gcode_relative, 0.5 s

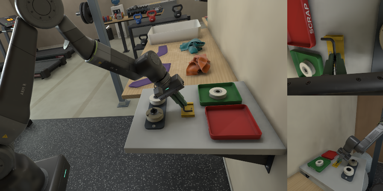R 691 144 33, 47 -17 -87, -81 31 -50, 5. Camera 495 -420 467, 7 85 -52, 96 -19 -19

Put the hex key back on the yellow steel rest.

G91 G1 X0.3 Y1.8 Z-11.5 A-1.7 B1.3 C-1.6 S0.0
